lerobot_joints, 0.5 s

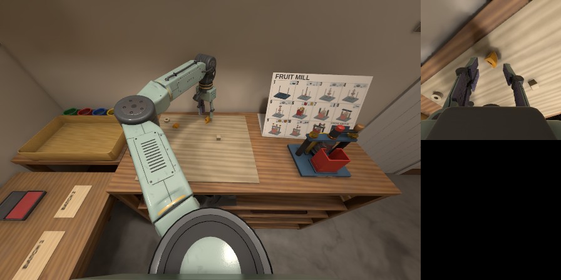R joints -38 100 91 72 -100 -92 2, 844 22 866, 0 0 -100, -58 -82 0, 51. Torso joints 609. Base. Head 0 49. Camera 234 0 1336, 66 0 -75, 0 -100 0
{"j1.pos": -38.2, "j2.pos": 100.4, "j3.pos": 91.0, "j4.pos": 71.7, "j5.pos": -100.2, "j6.pos": -92.4, "j7.pos": 1.7, "grip.pos": 43, "t1.pos": 608.6, "forward.pos": 0.0, "left.pos": 0.0, "turn_left.pos": 0.0, "pan.pos": 0.1, "tilt.pos": 48.6}

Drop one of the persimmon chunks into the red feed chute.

{"j1.pos": -38.4, "j2.pos": 98.7, "j3.pos": 91.2, "j4.pos": 72.3, "j5.pos": -98.6, "j6.pos": -91.7, "j7.pos": 7.8, "grip.pos": 39, "t1.pos": 608.6, "forward.pos": 0.0, "left.pos": 0.0, "turn_left.pos": 0.0, "pan.pos": 0.1, "tilt.pos": 48.6}
